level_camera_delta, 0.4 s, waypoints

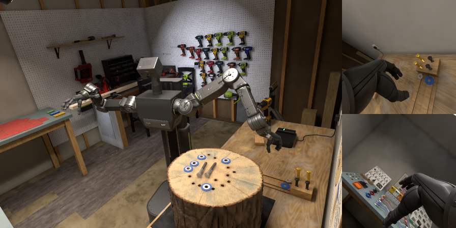R -632 375 1128, -30 77 -57, -35 -64 -68, 81, tips 13 -10 103, 18 89 104, 3 90 105, -11 90 102, -24 88 86. L 448 636 907, 0 100 0, -95 -1 -30, 37, tips 13 -14 105, 20 -64 105, 6 -64 105, -9 -34 56, -18 -33 50. Base. Camera 1566, -5 38 92, 99 12 0

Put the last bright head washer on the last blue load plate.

R501500499500500500500t500500500 L588646508501443500499t499500499i500500500m500500500r500500500l500500500 B500500500
